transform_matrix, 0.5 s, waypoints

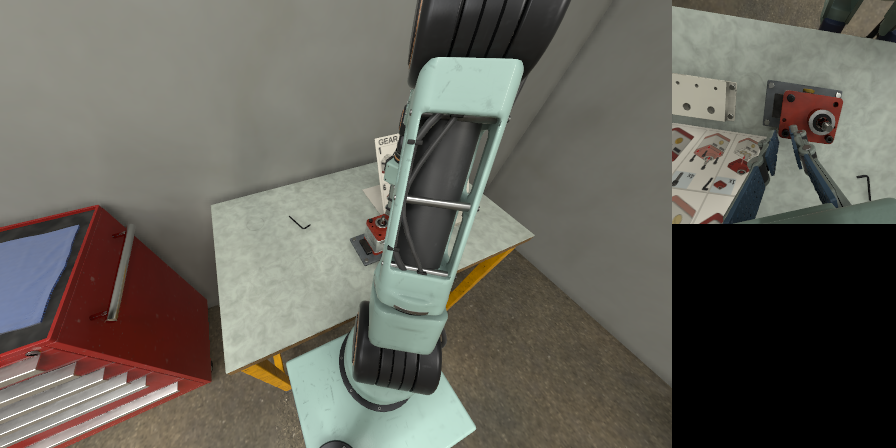R 386 -265 141, 0 -1 -100, -40 92 0, 22. Base. Camera -9 104 661, 59 -25 -76, -39 -92 0
matrix: -0.918 -0.396 -0.003 0.386 -0.396 0.918 -0.005 -0.265 0.005 -0.003 -1.000 0.141; gripper: 0.022
base: 0.000 0.000 0.000

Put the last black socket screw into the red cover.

matrix: -0.851 -0.525 -0.001 0.372 -0.525 0.851 -0.007 -0.351 0.005 -0.005 -1.000 0.161; gripper: 0.027
